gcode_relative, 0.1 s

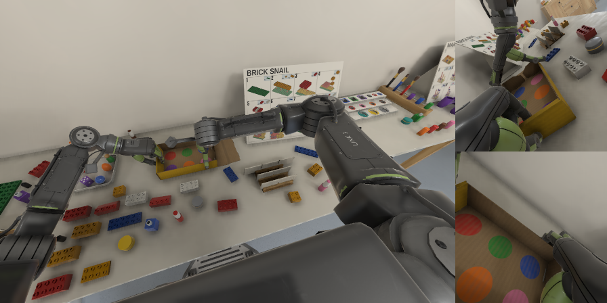R 492 -23 28, -2 2 -100, 100 1 -2, 96, tips 14 -37 105, 21 129 107, 4 130 108, -13 131 105, -31 124 85. L 487 152 28, 0 -28 -96, -1 96 -28, 0, tips 16 -37 123, 16 -58 125, 7 -45 63, -10 -43 56, -22 -42 51. Base. Head -15 51. Camera 92 -19 515, 61 -16 -78, -26 -97 0

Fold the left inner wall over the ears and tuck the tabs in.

G4 P0
